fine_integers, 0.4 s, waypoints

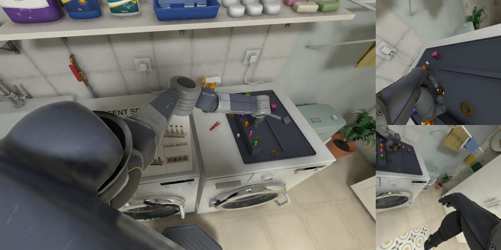R 344 -343 255, 0 0 -100, 100 0 0, 96, tips 15 -12 123, 21 106 124, 4 106 125, -13 107 122, -28 104 102. L 695 102 45, 0 0 -100, -100 -8 0, 11, tips 17 -28 107, 18 -64 108, 6 -44 65, -10 -42 58, -22 -41 53. Base. Head 39 52. Camera 92 46 676, 48 39 -79, 63 -78 0
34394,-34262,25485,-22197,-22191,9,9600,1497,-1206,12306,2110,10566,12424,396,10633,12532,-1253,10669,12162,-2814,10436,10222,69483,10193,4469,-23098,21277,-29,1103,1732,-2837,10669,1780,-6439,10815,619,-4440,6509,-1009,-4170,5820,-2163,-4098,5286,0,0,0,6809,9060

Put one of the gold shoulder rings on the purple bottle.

34414,-34255,25479,-22201,-22192,23,9600,1492,-1200,12307,2113,10562,12425,393,10631,12533,-1256,10666,12164,-2816,10434,10224,66683,14052,13115,-24864,19237,-15,0,1780,-3387,10423,1837,-5887,10515,618,-4469,6342,-1029,-4294,5707,-2178,-4188,5152,-7,6,2,6806,9060
